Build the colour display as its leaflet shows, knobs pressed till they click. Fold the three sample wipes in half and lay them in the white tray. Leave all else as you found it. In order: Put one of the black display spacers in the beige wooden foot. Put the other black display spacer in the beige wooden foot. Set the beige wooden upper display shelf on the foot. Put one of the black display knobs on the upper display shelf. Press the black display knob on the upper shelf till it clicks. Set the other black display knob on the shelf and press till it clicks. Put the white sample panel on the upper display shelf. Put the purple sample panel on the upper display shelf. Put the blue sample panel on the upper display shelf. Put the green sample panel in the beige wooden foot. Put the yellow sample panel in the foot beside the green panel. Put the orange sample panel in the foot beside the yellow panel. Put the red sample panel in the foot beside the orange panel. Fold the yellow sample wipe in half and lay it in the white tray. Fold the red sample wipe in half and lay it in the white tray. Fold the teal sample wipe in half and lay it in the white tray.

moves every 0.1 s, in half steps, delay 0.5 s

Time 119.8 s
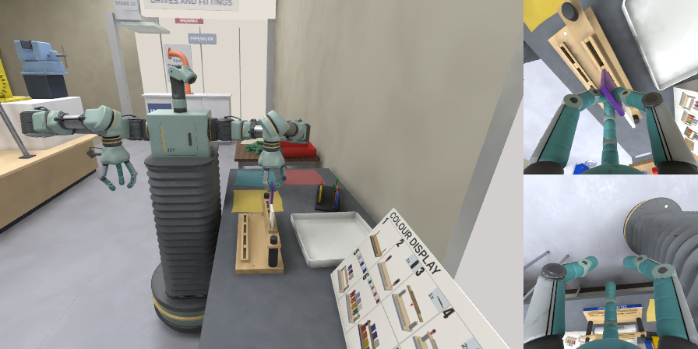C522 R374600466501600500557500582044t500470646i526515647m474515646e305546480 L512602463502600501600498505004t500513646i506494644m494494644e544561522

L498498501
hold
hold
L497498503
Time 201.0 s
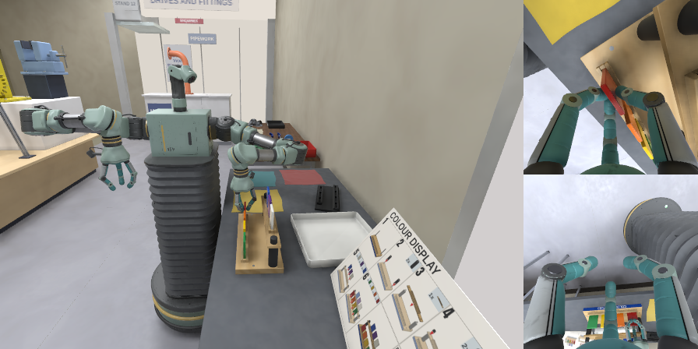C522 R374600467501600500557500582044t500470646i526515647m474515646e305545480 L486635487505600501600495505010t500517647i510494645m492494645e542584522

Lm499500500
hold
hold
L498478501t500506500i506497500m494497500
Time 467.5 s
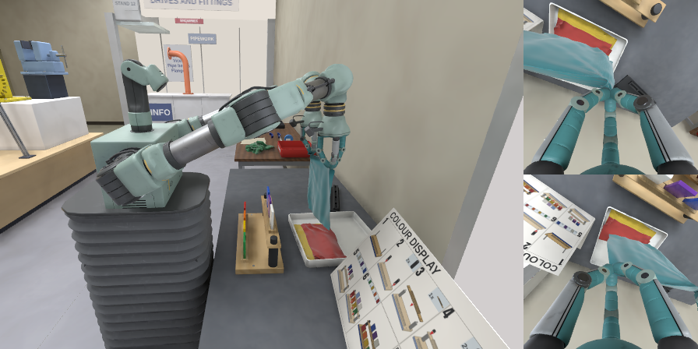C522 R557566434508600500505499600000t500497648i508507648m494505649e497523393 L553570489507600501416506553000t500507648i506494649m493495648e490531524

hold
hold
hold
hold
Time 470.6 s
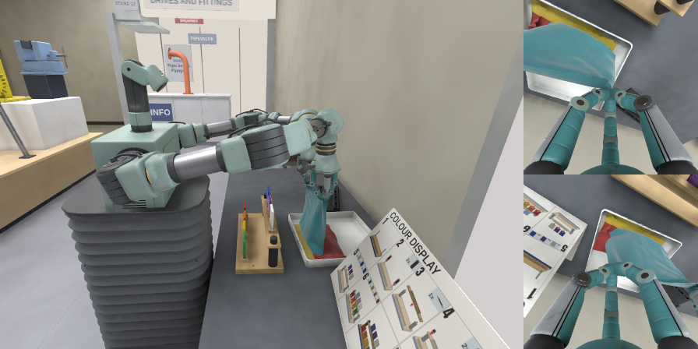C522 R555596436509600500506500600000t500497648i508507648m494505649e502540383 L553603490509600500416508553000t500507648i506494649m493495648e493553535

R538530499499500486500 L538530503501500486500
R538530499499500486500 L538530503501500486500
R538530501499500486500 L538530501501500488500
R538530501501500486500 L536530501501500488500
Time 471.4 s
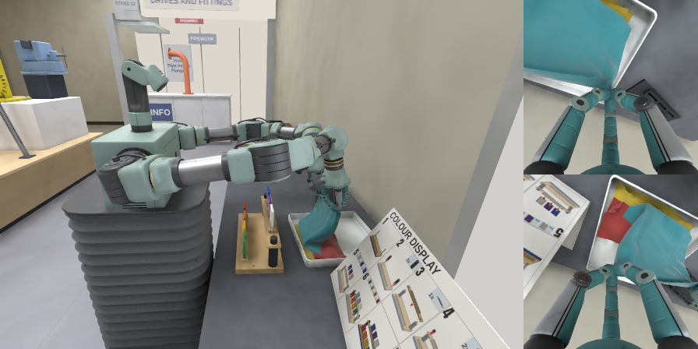C522 R568607436522598500506498600000t500498648i508507648m494506649e505548386 L566614490522598500417518553000t500507648i506494649m493495648e495562532

R538530501501500486500 L538530503501500486500
R538528499499500486500 L536530503501500486500
R534526498499500488500 L532526500501500488500
R530522500501500490500 L528524502501500490500
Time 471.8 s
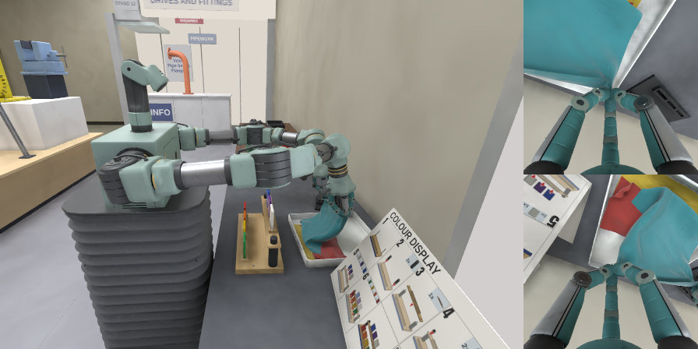C522 R576613437529596501506498600000t500498648i508507648m494506649e506554389 L573620490529596501419524554000t500507648i506494649m493495648e496567528

R522518500501500492500i484488489 L522518502501500492500
R516512499501500492500 L516514501501500492500
R508506499
hold
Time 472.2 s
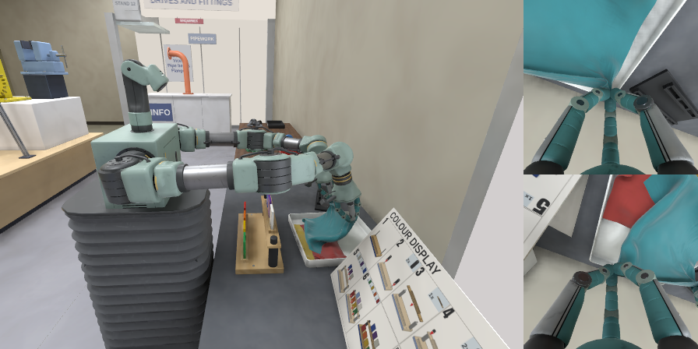C522 R582618437535594501506497600000t500498648i508507648m494506649e507557391 L579625491535594501421529554000t500507648i506494649m493495648e497570526

hold
R498498500
hold
hold
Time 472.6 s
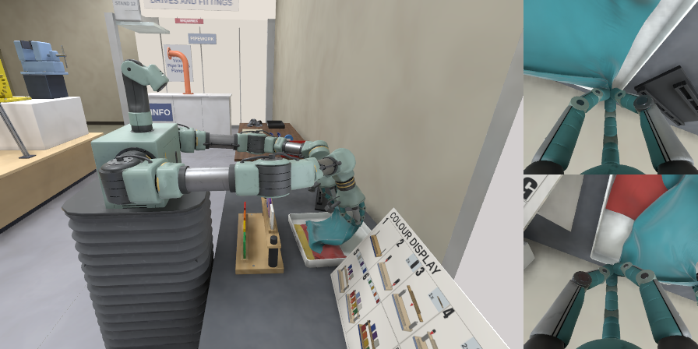C522 R587621437540592501505497600000t500498647i508507648m494506649e507561393 L584629491540592501422533554000t500507648i506494649m493495648e497574523

hold
hold
hold
hold
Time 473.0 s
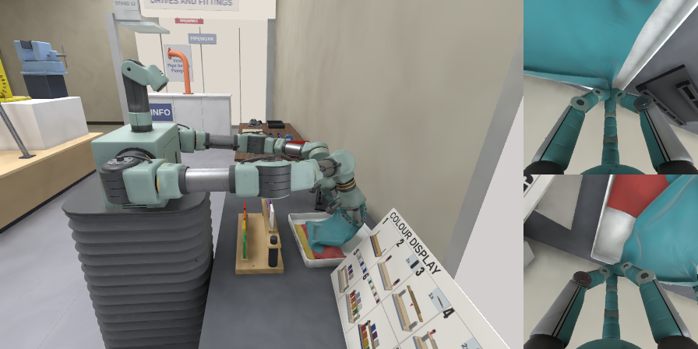C522 R588622437540591501505497600000t500498647i508507648m494506649e507562394 L585629491541591501423534554000t500507648i506494649m493495648e497574523

R496490498 L498492500
R496486498 L498486500
R498478498 L498480500
R498472498500500498500 L498474500500500498500
R498468500 L500470500
R498468498 L500468500
R500466498500500498500 L500468500500500498500
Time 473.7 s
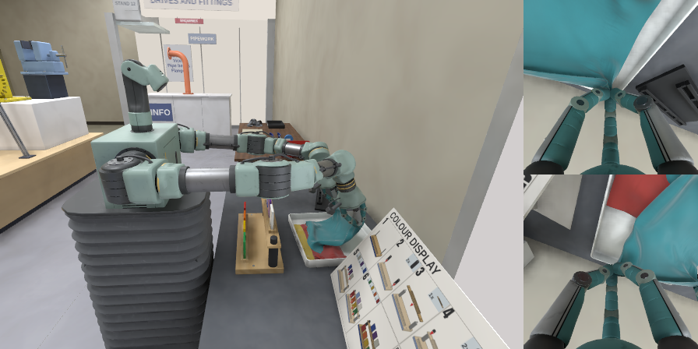C522 R588622437540591501505497600000t500498647i508506648m494506649e507562394 L585629491541591501423534554000t500507648i506494649m493495648e497574523

R500466498 L500468500
R500466498500500498500 L500468500500500498500
R500466498500500498500 L500468502500500498500
R500466498500500496500 L498468500500500498500
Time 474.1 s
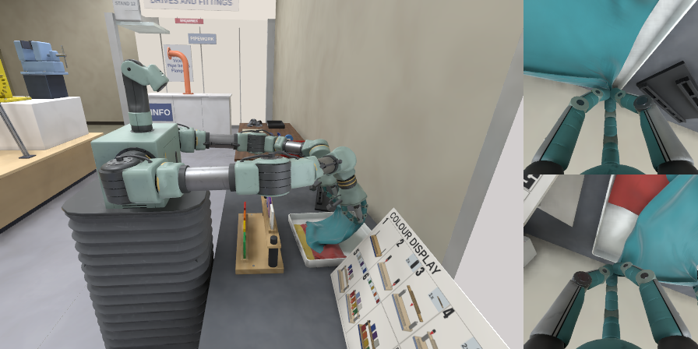C522 R588618437541591501505497600000t500498647i508506648m494506649e507559394 L585625491541591501423534554000t500507648i506494649m493495648e497572522

R500466498 L500468500
R498470498 L500470500500500498500
R498474498 L500472500
R496478500 L498478500500500498500
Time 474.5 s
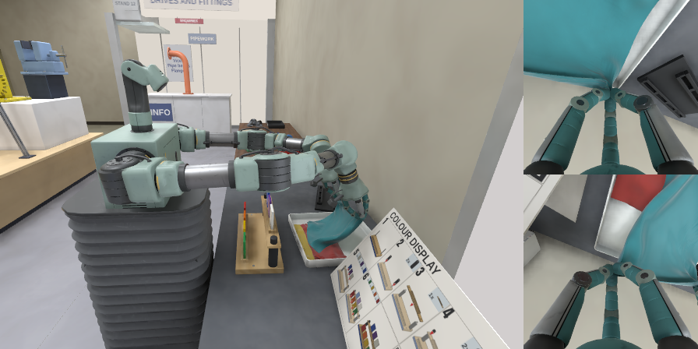C522 R589613437542591501505497600000t500498647i508507648m494506649e507556394 L586621491542591501423535554000t500507648i506494649m493495648e498569522

R498482500500500498500 L496482500
hold
R496492500
hold
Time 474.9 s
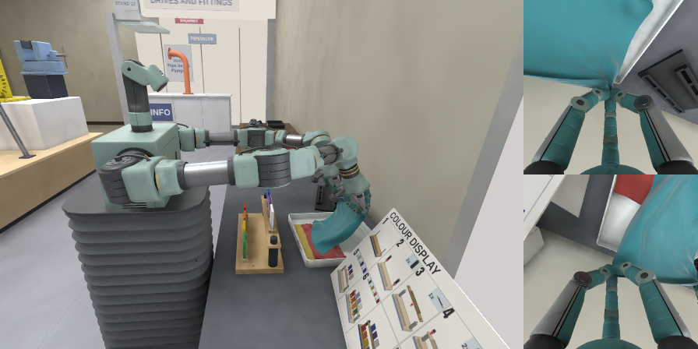C522 R590609437543590501505496600000t500498647i508506648m494506649e506554394 L587617491543590501424536554000t500507648i506494649m493495648e498567522

hold
hold
hold
hold
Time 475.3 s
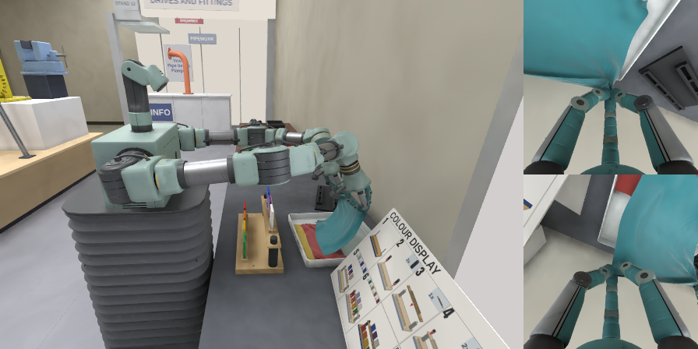C522 R590606437544590501505496600000t500498647i508506648m494506649e506553394 L587614491543590501424536554000t500507648i506494649m493495648e498565522

L498496500
R494498498
L498494498
hold
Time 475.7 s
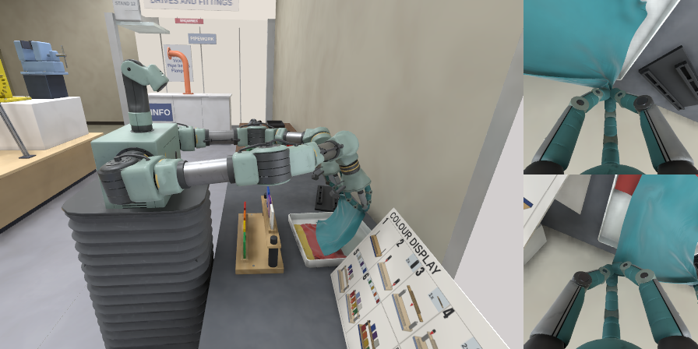C522 R590606437544590501505496600000t500498647i508505648m494506649e506553394 L587614491543590501424536554000t500507648i506494649m493495648e498565522

R496496498
hold
hold
hold
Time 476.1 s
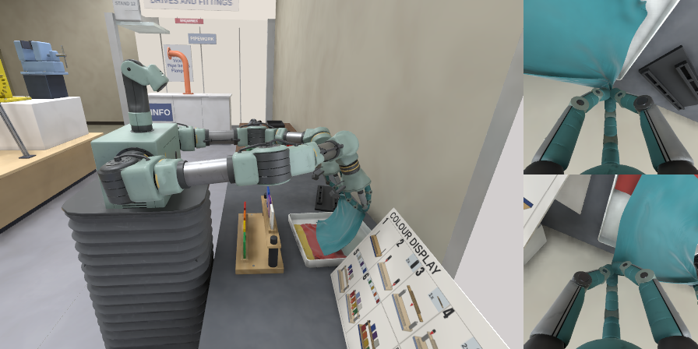C522 R590606437544590501505496600000t500498647i508505648m494506649e506553394 L587614491543590501424536554000t500507648i506494649m493495648e498565522

hold
hold
hold
hold
hold
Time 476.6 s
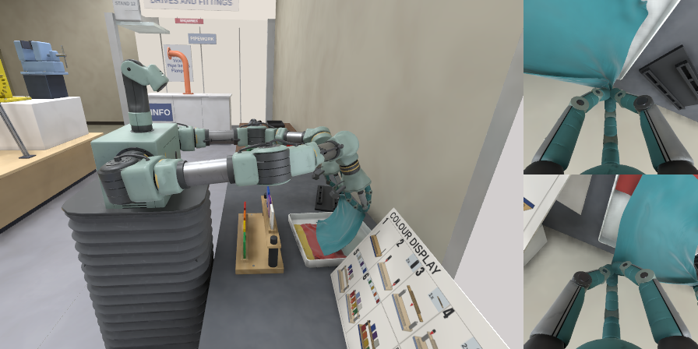C522 R590606436544590501505496600000t500498647i508505648m494506649e506553394 L587613491543590501424536554000t500507648i506494649m493495648e498565522

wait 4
R496504500 L496504500500500498500
R496512500 L498512500
R498524500 L502526500500500496500
R498534500500500498500 L504534500
R500540500 L506540500500500496500
R500542500500500496500 L506542500500500496500
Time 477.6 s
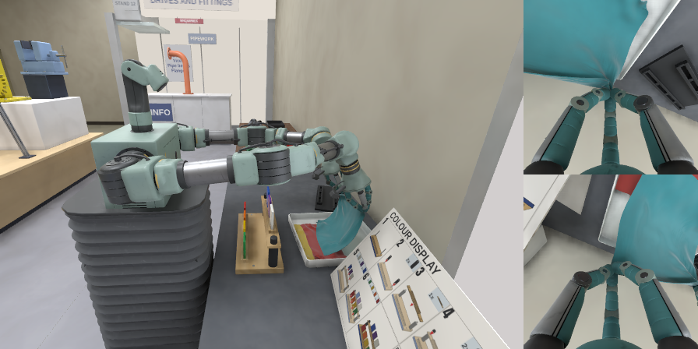C522 R590606436544590501505496600000t500498647i509505648m494506649e506553394 L587613491543590501424536554000t500507648i506494649m493495648e498565522

R500542500 L506542500500500494500
R498542500500500496500 L506542500
R496542500 L502542500500500496500
R490540499 L498540500
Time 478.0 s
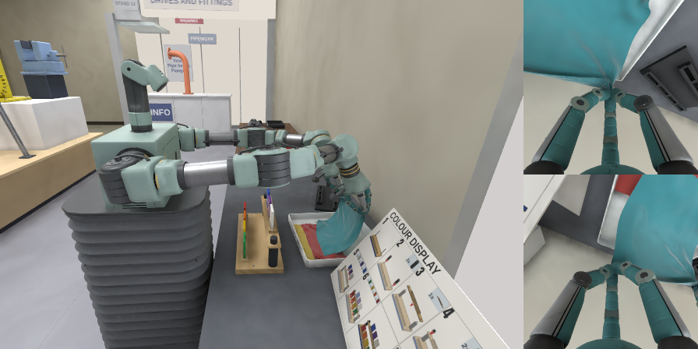C522 R590609437544590501505496600000t500498647i509505648m494506649e506555394 L588617491545589501424537554000t500507648i506494649m493495648e498568522

R482536499500500502500 L486536499500498502500
R472532498499500508500 L478528500502498506500
R464522497501500514500 L472520500501500510500
R458516497501500516500 L472512500501500510500
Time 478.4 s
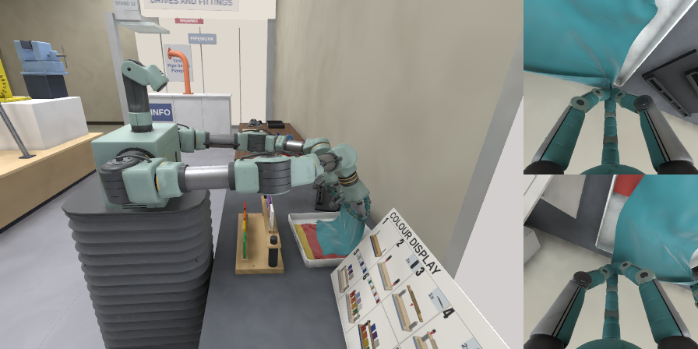C522 R591616437545589501505496600000t500498647i509505648m494506649e507559393 L590624491547588501425539554000t500507648i506494649m493495648e498572521

R454512499501500516500 L472508500499500510500
R454512499499500516500 L470506500499500510500
R454512499499500516500 L466508500499500512500
R456514499499500516500 L460512499499500514500
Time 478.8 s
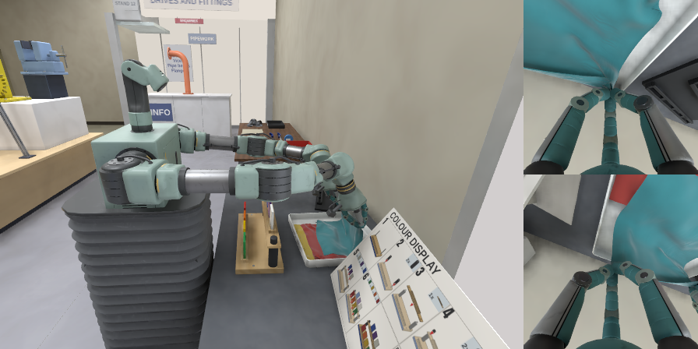C522 R588623437544590501505496600000t500498647i509505648m494506649e507563391 L588631491546589502424538553000t500507648i506494649m493495648e497576521

R456516499501500516500 L460516499499500516500
R458520499501500516500 L460518499499500518500
R458522499501500516500 L466516500499500516500
R460524499499500516500 L472512500501500512500
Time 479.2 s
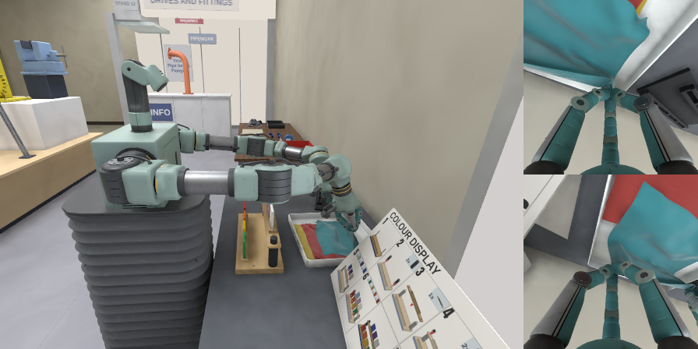C522 R582626436537593501505496600000t500498647i509505648m494506649e507563390 L585633491541591502423534554000t500507648i506494649m493495648e497576522

R460526499499500516500 L478510500501500510500
R462526499499500516500 L480510499499500508500
R462526499499500516500 L476514498499500512500
R464526499499498514500 L470520500499500514500
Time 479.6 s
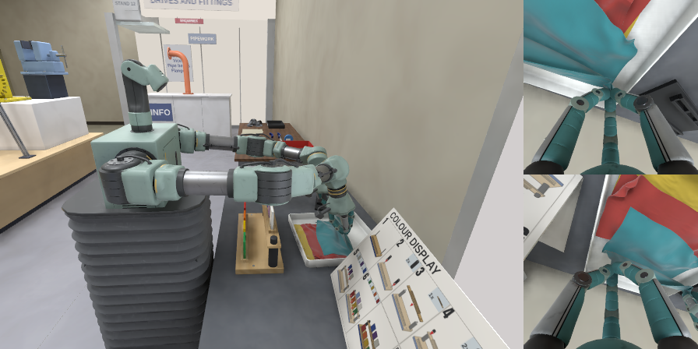C522 R575629436528596501506497600000t500498647i509505648m494506649e507563388 L578636490532595501420527553000t500507648i506494649m493495648e497577524

R464528499499500512500 L466524500499500514500
R466532500499500510500 L466526500501500512500
R468534498501500510500 L470526500501500510500
R472534498501500508500 L474526500499500510500
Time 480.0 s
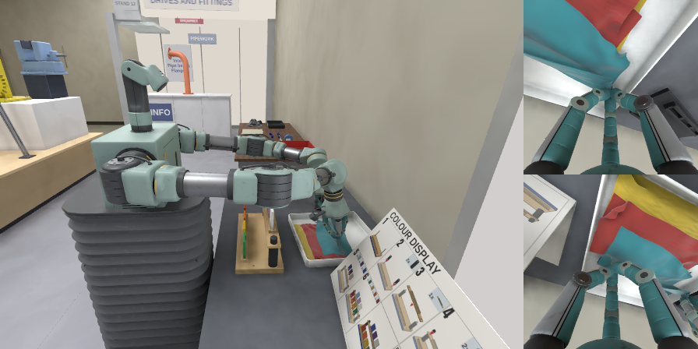C522 R570633436520598501506498600000t500498647i509505648m494506649e507565387 L576638490528596501419523553000t500507648i506494649m493495648e497577523

R474532498499500508500 L478522498499500508500
R478528500500500506500 L482518499500500506500
R482522501500500506500 L486512499500500504500
R486516501 L488510499500500504500
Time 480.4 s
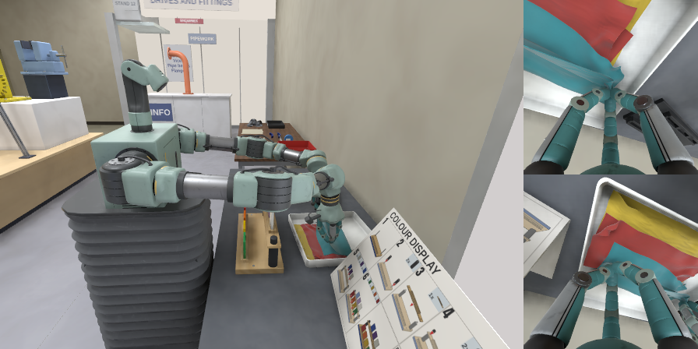C522 R564638436513599500506499600000t500498647i509505648m494506649e507567387 L571642490521598501417517553000t500507648i506494649m493495648e496579524

R490508499
hold
hold
hold
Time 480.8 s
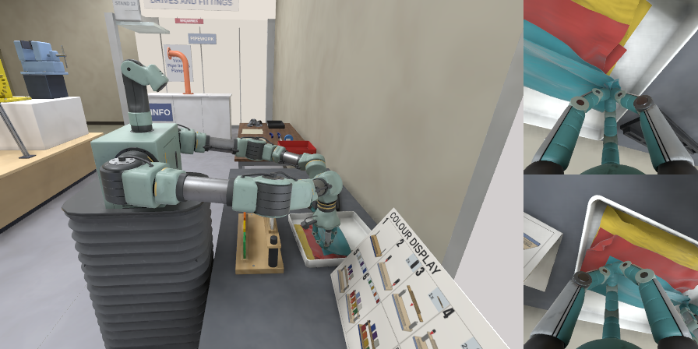C522 R560645436508600501506499600000t500498647i509505648m494506649e506571386 L567646490516599501416513553000t500507648i506494649m493495648e496581524

hold
hold
hold
R498498500
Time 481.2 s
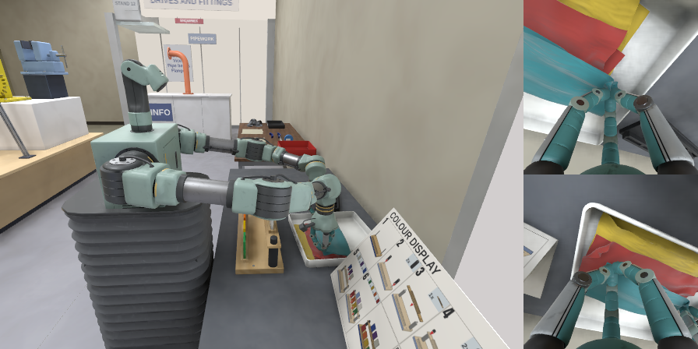C522 R559646436507600501506499600000t500498647i509504648m494506649e506572386 L567647490514599501416512553000t500507648i506494649m493495648e496581523

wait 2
Rt500513493
Rt500505496i490495493m510492492 L496498502t500493494i489508491m510506492
R498496498t500490498i502502497m496500496 L494498502t500507498i504500496m496499497
Rt500479500i511507499m487505498 Lt500516499i514494498m487493499
Rt500479500i512508500m485507499 Lt500517500i516492499m485491500
Rt500485501m488506501 Lt500511500i513493501
Rt500495500m495503501 Li506497500m495497500
Rt500499500i501501500
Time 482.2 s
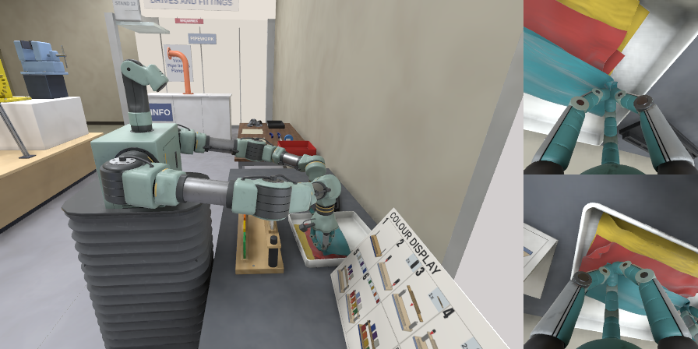C522 R559647436507600501506499600000t500498647i509504648m494506649e506572386 L567648490514599501416512553000t500508648i506495649m493495648e496581523

R496498500t500501500
hold
Rt500501500
hold
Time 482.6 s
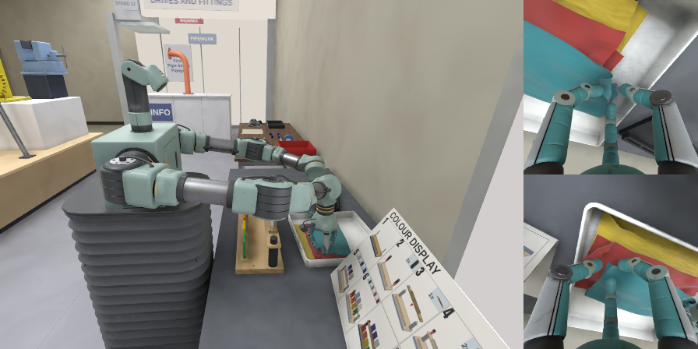C522 R559646436507600501506499600030t500476647i520511646m480511646e506572386 L566648490514599501416512553031t500525647i520489646m480489646e496581524

R496496498 L494496502
R494496498
hold
L494498500
R496498498 L494498500
L494498502
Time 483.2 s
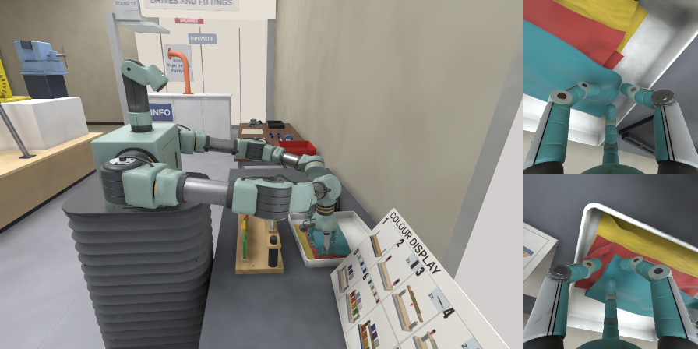C522 R559647436507600501506499600032t500476647i521512647m479512647e506572386 L566648490514599501416512553034t500525646i522488646m479488646e496581524

R496498498
hold
hold
R496492500 L496490500
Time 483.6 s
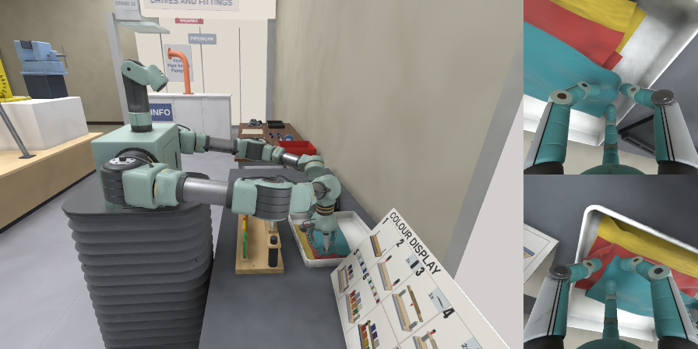C522 R559646436507600501506499600032t500476647i521512647m479512647e506572385 L566648490514599501416512553034t500525646i522488646m479488646e496581524

R496484500 L496484500
R496474500 L494474500
R496468500 L494468500
R496464500 L494464500
R496462500 L496460500
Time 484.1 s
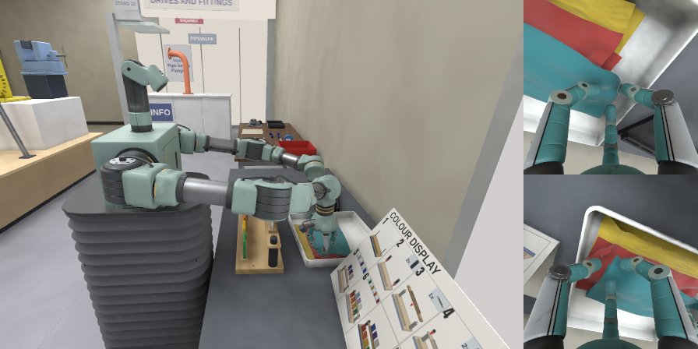C522 R559647435507600501506499600032t500476647i521512647m479512647e506572385 L566648490514599501416512553034t500525646i522488646m479488646e496581525

R496462500 L496460500
R498462500 L496460500
R498462500 L494460500
R496462500 L494462502
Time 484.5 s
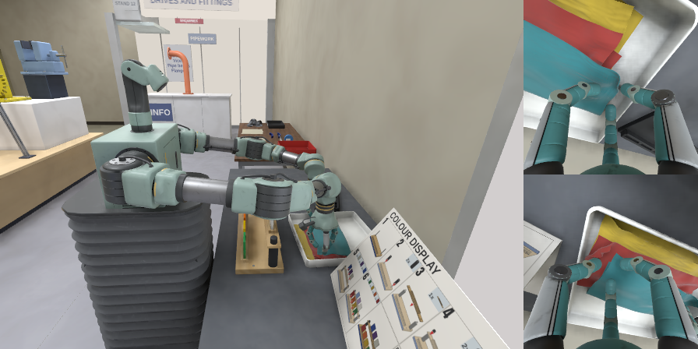C522 R559644435507600501506499600032t500476647i521512647m479512647e506570385 L565645490514599501416512553034t500525646i522488646m479488646e496580526

R496464500 L494466502
R496468500 L496468502
R496474498498500500500 L496474500
R496480498 L496480500
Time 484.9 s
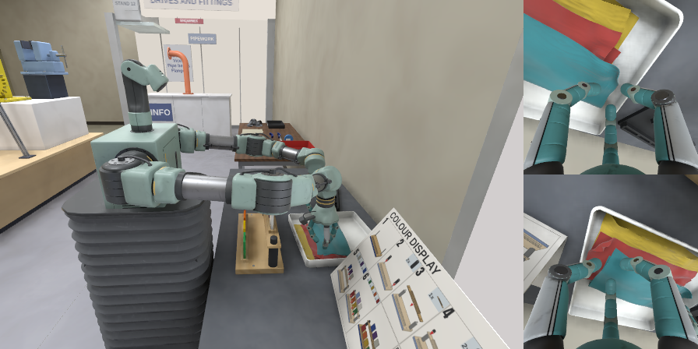C522 R558638435507600501506499600032t500476647i521512647m479512647e506566384 L565639490514599501416512553034t500525646i522488646m479488646e496576527

L496486500
R498492500
hold
hold
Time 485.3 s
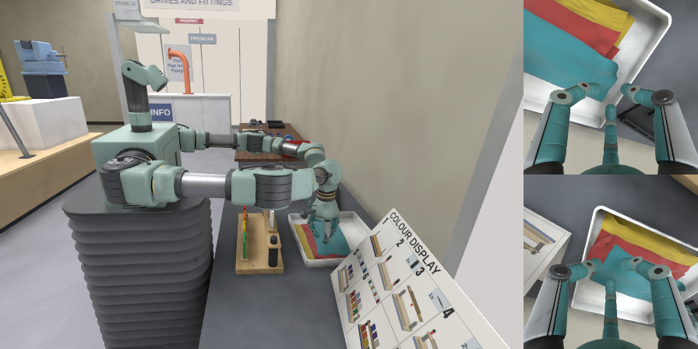C522 R558633435507600501506499600032t500476647i521512647m479512647e506562384 L565634491514599501416512553034t500525646i522488646m479488646e496572528

hold
R494486500t500496500i503502500m497502500 L494486500t500505500i504497500m496497500
R492474499t500488500i511506500m489506500 L492474501500500502500t500513500i511493500m488493500
R490456497t500480500i517510500m483510500 L490456503t500520500i518489500m482490500
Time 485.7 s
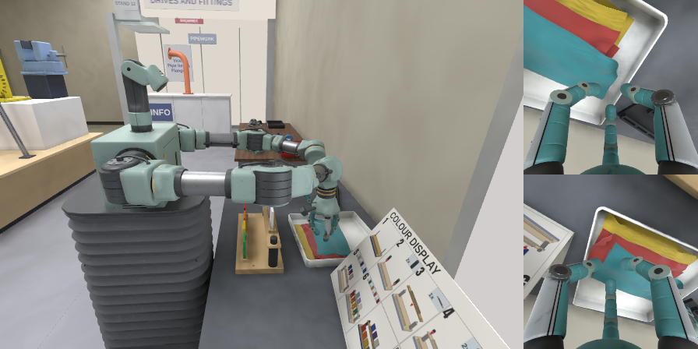C522 R558631435507600500506500600032t500476647i521512647m479512647e506561384 L565632491514599501416512553034t500525646i522488646m479488646e496572528

R488442495500500502500t500476500i522513500m478512500 L488442505500500504500t500524500i522487500m478487500
R486432495t500474500i523513500m477513500 L486434505t500525500i523487500m477487500
R486430495t500474500i524514500m476514500 L486428505500500504500t500525500i524486500m476486500
R486428495502500502500t500476500i524514500m476514499 L484428505t500527500i524486500m476486500
R486428495t500480499i519511499m481511498 L486428505500500504500t500520499i518490499m482490499
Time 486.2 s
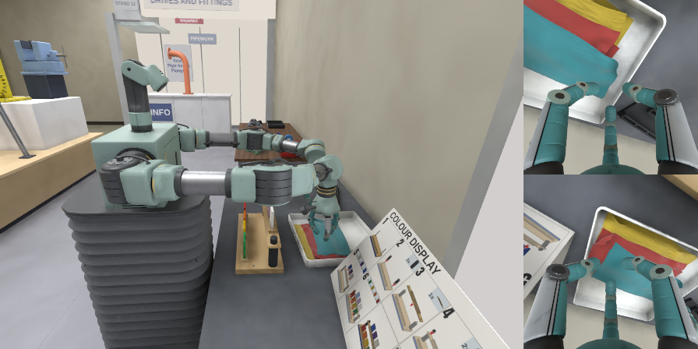C522 R558630435507600500506500600041t500471647i524514647m476514647e506561383 L565630491514599501416511553044t500531647i526485646m475485647e496571528

R486428495502500502500m489507499 L486428505500500504500t500511499
R484428495t500494499 L483428507500500504500
R484430493500500502500t500498500 L481428507500500504500e498464494
R483430491 L479430509
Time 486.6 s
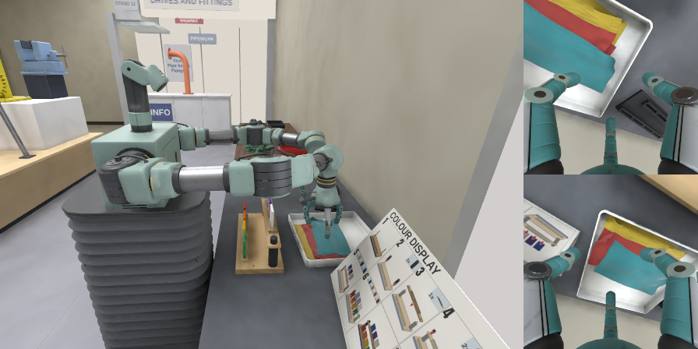C522 R557620434506600500506500600104t500439647i552530647m448530648e505555382 L563621491512599500416510553108t500562647i553469647m447469647e496565529

R477432486500500502500 L475432512500500504500t500499500
R471436480 L469434516
R466442473500500502500 L461442519500500504500
R460450469 L452448523500500504500
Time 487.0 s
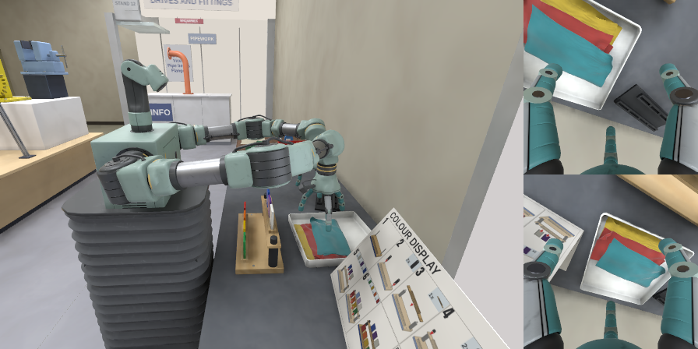C522 R555608434505600501506499600142t500418646i571541646m429541647e503546380 L561609492510600500416508553142t500583646i571459646m429459646e495556530

R454458465500500502500 L448458526500500504500
R451466460 L444464530500500504500
R449472458500500504500 L440472532
R449478456 L438476532
